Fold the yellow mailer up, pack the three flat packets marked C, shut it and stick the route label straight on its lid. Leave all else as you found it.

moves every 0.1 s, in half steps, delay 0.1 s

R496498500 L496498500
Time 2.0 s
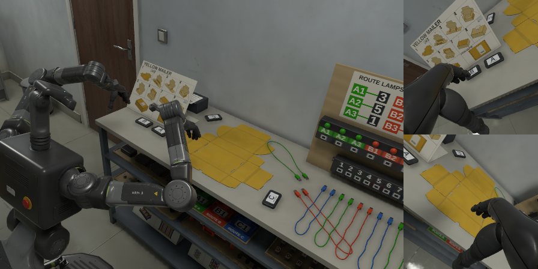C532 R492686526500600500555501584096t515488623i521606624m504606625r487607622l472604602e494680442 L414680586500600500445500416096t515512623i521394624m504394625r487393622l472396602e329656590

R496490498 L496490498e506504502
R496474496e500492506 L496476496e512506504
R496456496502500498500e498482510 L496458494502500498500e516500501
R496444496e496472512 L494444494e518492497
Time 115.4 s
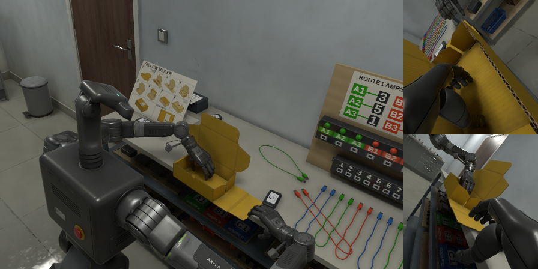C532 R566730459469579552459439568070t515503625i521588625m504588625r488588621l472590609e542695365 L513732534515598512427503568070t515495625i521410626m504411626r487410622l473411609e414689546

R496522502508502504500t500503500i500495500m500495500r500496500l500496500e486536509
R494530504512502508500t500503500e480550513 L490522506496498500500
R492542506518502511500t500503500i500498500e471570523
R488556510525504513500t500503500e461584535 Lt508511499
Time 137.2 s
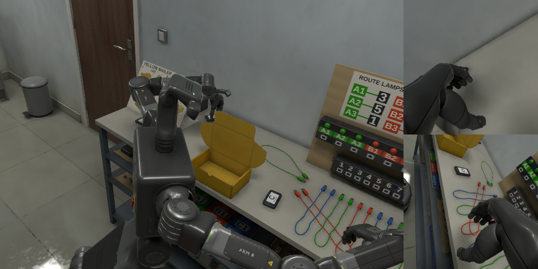C532 R632701412498600507477493597062t515508624i521585626m504585626r488586621l472588610e571674371 L531694608500600500453500412073t515497625i521409625m504409625r487408622l473409608e441657586

hold
hold
hold
R477500537500486500500t500499500i500501500m500501500r500501500l500501500 L499500524500486500500
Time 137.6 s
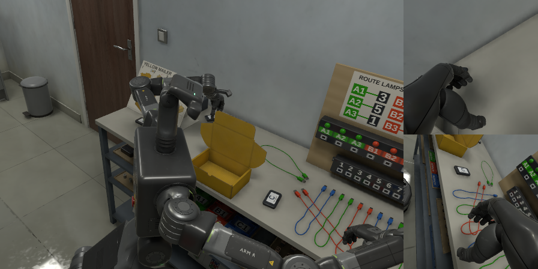C532 R633702412498600507477493597062t515508624i521585626m504585626r488586621l472588610e571674371 L531694608499600500453500412073t515497625i521409625m504409625r487408622l473409608e441657586

R457504578498474498500t500498500i500502500m500502500r500502500l500502499 L502504550500470500500t500501500i500499500
R448508600498466498500r500502500 L506508564500462500500
R448506598498466498500t500498500i500502500m500502500r500503500l500502499 L506508566500462500500l499498499
R448506596498466500500r500502500l500503499 L504506564502464498500
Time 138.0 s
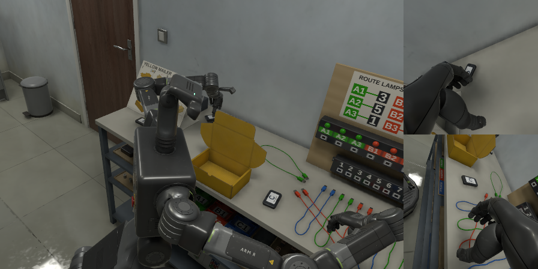C532 R623703430498600505457495590066t515506624i521587626m504587626r488588622l473587610e572679377 L532695620499600499474499403074t515498625i521409625m504409625r487408622l473409609e447658589

R446506596498468500500t500498500i500502500m500502500r500502500l500505499e512508548 L504506562502464498500
R446506596498468500500 L506506562502462500500
R446504598500466498500t500498500i500502500m500502500r500502500l500503499 L508506564502462500500
R448506596500466498500 L510508566502462500500
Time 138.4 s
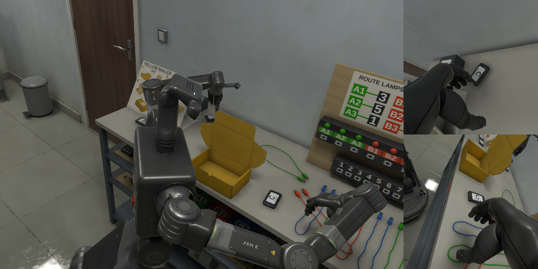C532 R614704448498600503440496580069t515505624i521589626m504589626r488590622l473591608e574680385 L533697631500600500497500400074t515498625i521409625m504409625r487408622l473410609e454661591

R448506596500466498500t500498500i500502500m500502500r500502500l500501500 L513506568500462500500
R448506596498468498500l500501500 L513506568500462500500
R448508596498470500500t500498500e505484576 L508508566502464500500
R452510594500476500500e504470566 L500510562502464500500
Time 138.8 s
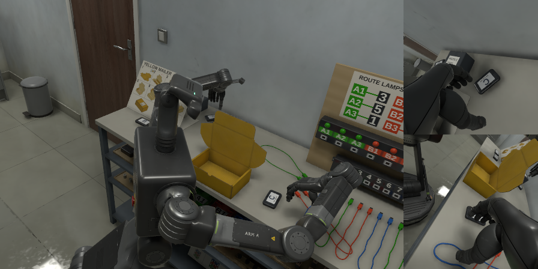C532 R603706468499600501423498564073t515503624i521591626m504591626r488592622l473593608e575681399 L536699646500600499524499403074t515498625i521409625m504409625r487408622l473410609e467665593

R457512590500482498500l500501500e504460564 L492508558502462500500
R465518583500488498500e497476568 L488506554502462500500
R469522583500492500500e489490574 L486508549502466500500
R473526583 L489504528502478500500
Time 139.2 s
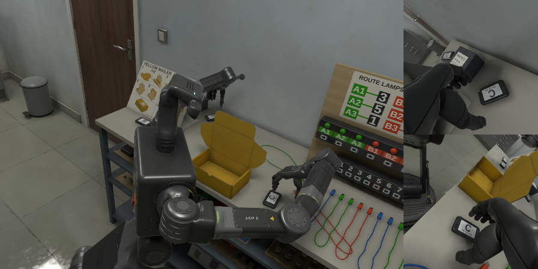C532 R595710487499600500416499554074t515502624i521591626m504591626r488592622l473593608e576675413 L534702658500600499548499413074t515498625i521409625m504409625r487408622l473410609e480668593

R475524579
R482514547e488496544
R491504516 L498496496
hold
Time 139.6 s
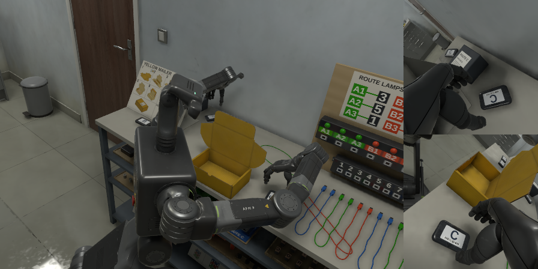C532 R591714500499600500415499553074t515502624i521591626m504591626r488592622l473592608e573675426 L534703661500600500554500416074t515498625i521409625m504409625r487408622l473410609e484669592

hold
hold
R496530496502498500500e500506498 L496528510502512502500
R494562494502496498500e502512496 L497556520502526502500
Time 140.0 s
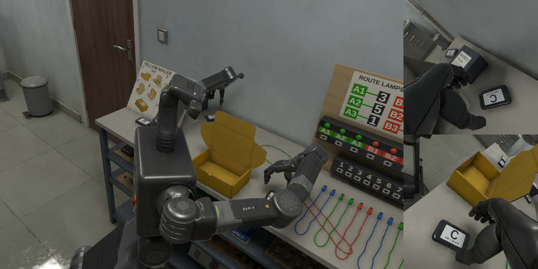C532 R591716500499600501415498552074t515502624i521591626m504591626r488592622l473592608e573675426 L534704661500600500552500414074t515498625i521409625m504409625r487408622l473410609e484669592

R494574494500496500500e498512498 L495572524502530500500
R494566496500496500500e496508504 L497570520502526500500
R496556496e496512508 L497568514502516500500
R498546496 L498564508500508500500
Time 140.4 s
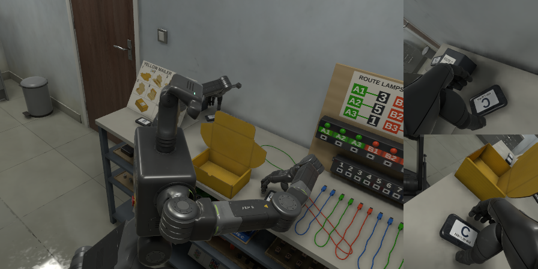C532 R590729499499600501414499550074t515502624i521591626m504591626r488592622l473592608e573676425 L533718666499600501537502407074t515498625i521409625m504409625r487408622l473410609e480672592

R498526498 L500556502
R498508498 L500550500
Rm500501500 L498544498
Rt500501500 L500538498
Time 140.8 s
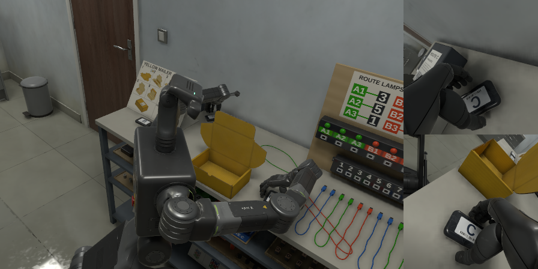C532 R590733499499600501414499550075t515501624i521591626m504591625r488592622l473592608e572679426 L533731667499600501535501406074t515498625i521409625m504409625r487408622l473410609e481676592

L500520498
Lm500499500
Rt500506500i500496499m500494500r500494500l500494501 Lt501495500i500506500m500506500r500505500l500504500
Rt500512500i500491499m500488500r500489500l500489501 Lt500489500i500512500m500512500r500510500l500510500
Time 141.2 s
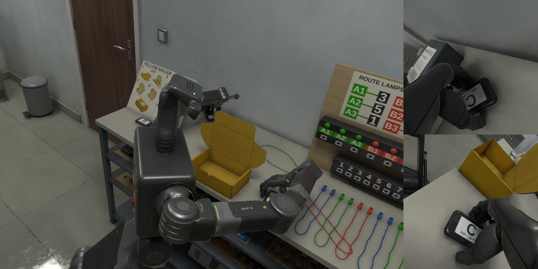C532 R590733499499600501414499550074t515501624i521590626m504591625r488590622l473590609e572679426 L533733667500600501535501406074t515498624i521410625m504409625r487409622l473412610e482677592

Rt500513500i500489500r500488500l500489500 Lt500488500i500512500r500511500l499509500
Rt500513500i500487500m500488500r500488500l499493499 Lt500487500i500512500m500512500r500511500l499506499
Rt501513500i500495500m500495500r500495500l499498499 L498506498t501487500i500505500m500510500r500505500l499501499
Rt501507500i500495500m500499500r500495500l500497500 Lt501487500i500505500m500505500r500505500l500503500
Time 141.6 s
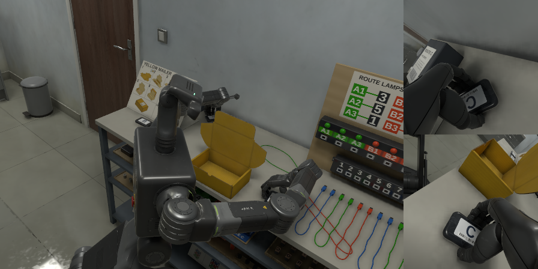C532 R590733499499600501414499550055t514508624i521579625m504578625r488577622l472578609e572679426 L534733667500600501535501406056t514494624i521424625m504422625r487422622l473422609e482677591

Rt501506500i500498500m500499500r500499500l500497500 Lt501499500i500499500m500505500r500504500
Rt501515499i499493499m500496499r500498500 Lt501490500i500505499m500502500l500504500
Rt502525497i499489498m500494499r500497499 Lt501480499i500509499m500504500r501503499
Rt502527496i499488498 Lt502471497i499512498m500505499r501504499
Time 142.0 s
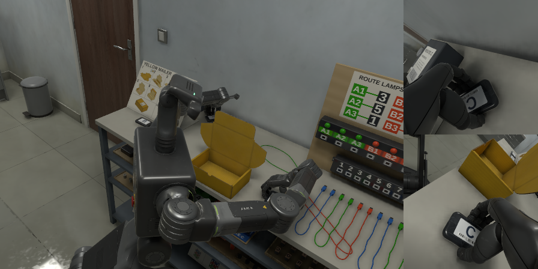C532 R590733499500600501414499550054t515509624i521577625m504577625r487576622l472576609e572679426 L533733667500600501535501406055t515494624i521425625m504424625r487424622l473426609e482677591

R498494498t502528496i500487498m501493499l500499500 L498494498
R498474498m501492499l500498500 L498476498t502471496i499514497m500507498r500503499l500502500
R500444498t501527496i500486498 L498446500502500500500t501472496i500515497
R500416496 L498414496
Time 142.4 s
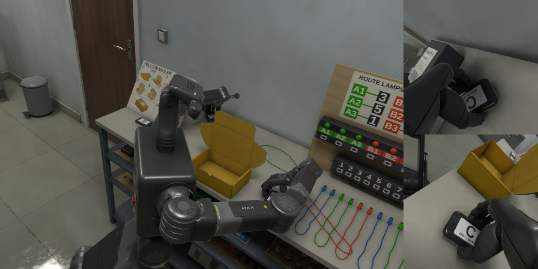C532 R591730500499600501414499550052t515510624i521578625m504578625r487576621l472574609e572678426 L533731667499600501535501406052t515492624i521425625m504424625r487424622l473427609e481676592

R498424494 L498420494e496474502
R496458494 L498454494
R498490498
hold
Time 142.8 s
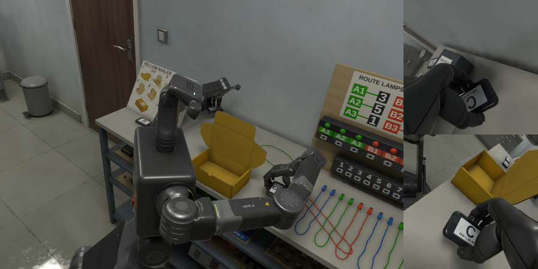C532 R590719499499600501414499550052t515510624i521578625m504578626r487576621l472574609e574672425 L533719667499600502535502406052t515492624i521425625m504424625r487424621l473428609e480672592

hold
R483476485500516500500e510488458 L503464470500510500500
R467458473500532500500t499527496e519482419 L508432440500522500500t499473496
R459448468502542500500 L507418420500528500500
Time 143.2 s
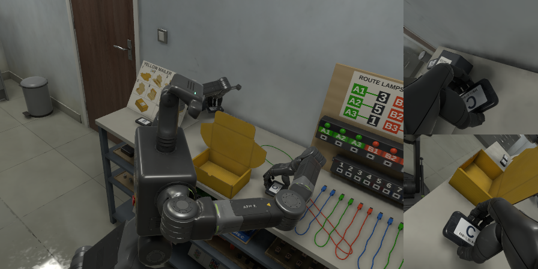C532 R588715497499600500419499559052t515510624i521578625m504578626r487576621l472574609e576670416 L535713662499600502528502404052t515492624i521425625m504424625r487424621l473428609e475669593

R455458476502542500500 L503430420500530500500
R458466492500542500500 L497444420498534500500
R458480508500540502500 L491456422498538500500
R459490518500540502500 L483462421498538500500
